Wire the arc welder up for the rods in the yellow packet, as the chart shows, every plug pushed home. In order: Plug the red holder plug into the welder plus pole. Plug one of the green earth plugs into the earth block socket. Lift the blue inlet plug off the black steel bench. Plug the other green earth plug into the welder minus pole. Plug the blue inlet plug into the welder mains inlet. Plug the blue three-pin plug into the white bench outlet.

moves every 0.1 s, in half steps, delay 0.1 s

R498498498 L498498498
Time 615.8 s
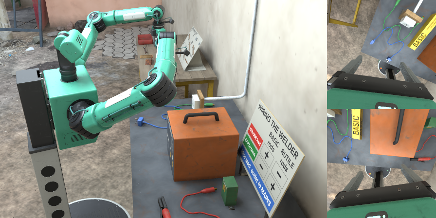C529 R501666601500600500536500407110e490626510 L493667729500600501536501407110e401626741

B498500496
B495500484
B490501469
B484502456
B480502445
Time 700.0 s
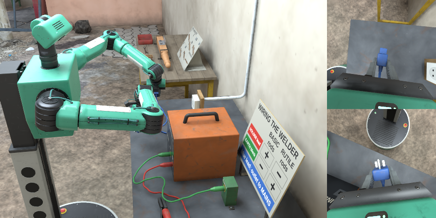C529 R463744626482597483433500574040e482678543 L487735709502591542600500495027e418654742

R510492445500462500500 L496506456500522500500e517500491
R512490447500462500500 L496506456500520500500e517502491
R512490447500462500500 L496506456500520500500e522502486
R512490445500464500500 L496506456500522500500
R512490445500464500500 L495504454500522500500
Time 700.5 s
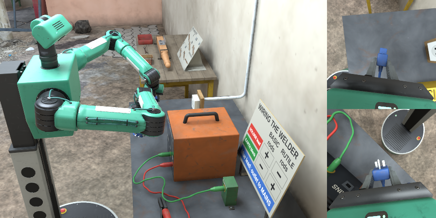C529 R466742612489597478411500545040e483673532 L486738697511590541597500474027e423654740

R512492447500462500500 L496504456500520500500
R512492447500462500500 L496506456500520500500
R512490447500464500500 L496506456500522500500
R512490447500464500500 L496506456500522500500
R512492447500462500500 L495506454500522500500
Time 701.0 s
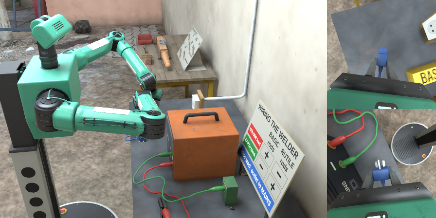C529 R470740598497597475401500511040e483669519 L486740685519590538589500455027e428655736

R512492449500462500500 L495506454500520500500
R510490447500464500500 L496506456500520500500
R510492447500464500500 L496506456500522500500
R512492449500464500500 L496504456500522500500e523496481
R512490449500464500500 L496504456500520500500
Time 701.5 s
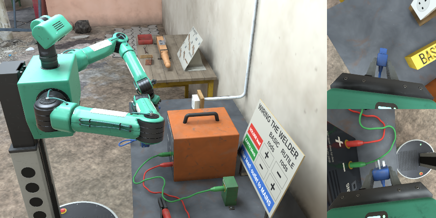C529 R474738583506597476403499475040e481664505 L485742673526590534578500438027e434656732

R510490449500462500500 L497506456500520500500
R510492449500462500500 L495508454500522500500
R512492449500464500500 L495506454500522498500
R510492449500464500500 L496504456500520498500
R510490449500462500500 L496506456498520500500
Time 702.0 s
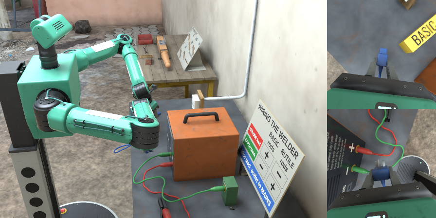C529 R478736570514597479418499443040e475660490 L485744661533590528564500423027e440657726

R511490451500462500500 L496506456498522500500
R511492451500464500500 L496506456500522500500
R511492451500464500500 L494506456500520500500
R511492451500464500500 L496506456500520500500
R511494451500462500500 L495506454500522500500e524500469
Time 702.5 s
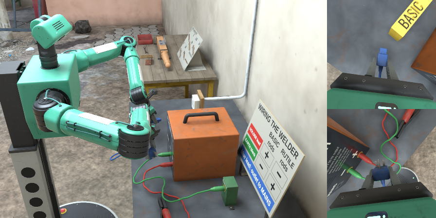C529 R482734556520597485444499417040e465657473 L484747649538590520548500412027e445659720

R511496451500462500500 L494506456500522500500
R511498451500464500500 L494506456500522500500
R509498451500464500500 L494506456500522500500
R509498451500462500500e447492449 L494506458500520500500
R509498451500462500500 L494506458500520500500
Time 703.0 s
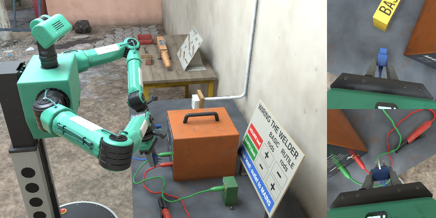C529 R486734541524597495480499402040e451655457 L483749635541590512527500404027e451659713

R509496453500464498500 L496506458500522500500
R508496456500466498500 L496506458500520500500
R506498466500472500500 L494506469498516500500
R504498477500480500500 L496502480498512500500
L498500492
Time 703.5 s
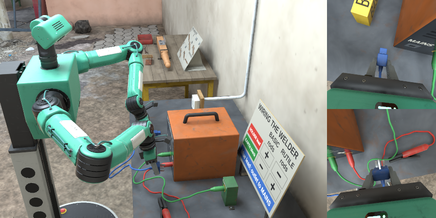C529 R488734530525597502507500400040e439656447 L482751625543590505511500401027e455661707

R500496500500498500500
hold
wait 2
R496498501
R496498503
hold
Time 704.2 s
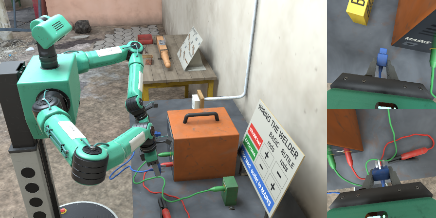C529 R488734530525597502509500400040e438656447 L482751625543590504510500401027e455661707

hold
R496498503
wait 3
L494498489
L491500475502500498500
L490500459
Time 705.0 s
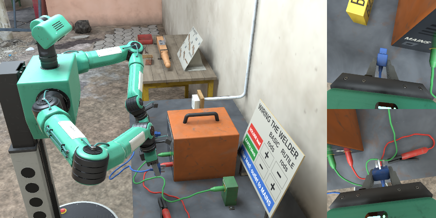C529 R488734530525597502509500400040e438656447 L482751623543590504510500401027e457661704

L487500445e527508442
L486502440
R498498500500498500500 L491502443
L502502457
L509502474
